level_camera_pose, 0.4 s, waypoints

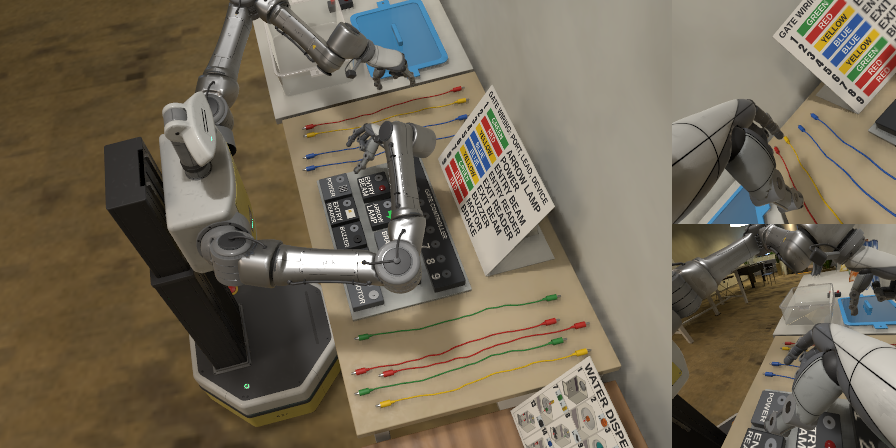R -128 1385 1140, -69 71 -11, -17 -1 99, 52, tips 11 3 134, 17 95 135, 6 47 80, -11 44 71. L 1 1396 1400, 10 99 12, -99 10 2, 55, tips 11 -2 134, 16 -99 136, 6 -47 80, -11 -43 72. Base. Camera 2399, -10 83 55, 99 13 0
R468846535431571489483499599052t500500500i500500500m500500500r500500500 L500849600510599512401510502055t500500500i500500500m500500500r500500500 B500500500

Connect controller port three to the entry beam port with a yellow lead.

R460849550432572491484497599029t503517489i500484488 L510843604524595521406517530031t504483489i500517489
